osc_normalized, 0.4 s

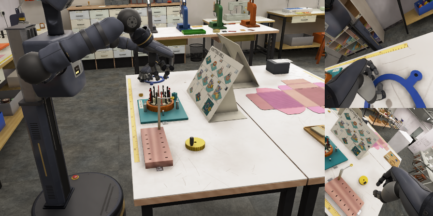R 546 -374 318, 0 0 -100, 91 42 0, 4, tips 15 33 125, 16 61 125, 6 43 74, -10 40 66, -21 39 59. L 395 476 -1, 0 0 -100, 78 62 0, 16, tips 17 -26 106, 17 -68 108, 6 -44 74, -10 -40 66, -22 -39 60. Base. Camera 597 -1322 629, -5 91 -41, 100 4 -3

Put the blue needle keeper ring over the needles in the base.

[0.000, 0.000, 0.000, 0.000, 0.000, 0.000, 0.91, 0.000, 0.000, 0.000, 0.000, 0.000, 0.000, 0.000, 0.000, 0.000, 0.000, 0.000, 0.000, 0.000, 0.000, 0.000, -0.004, 0.003, -0.042, 0.000, 0.000, 0.000, 0.71, 0.000, -0.020, 0.001, 0.001, 0.015, 0.000, 0.000, 0.000, 0.000, 0.000, 0.000, 0.000, 0.000, 0.000, 0.000, 0.000, 0.000, 0.000]
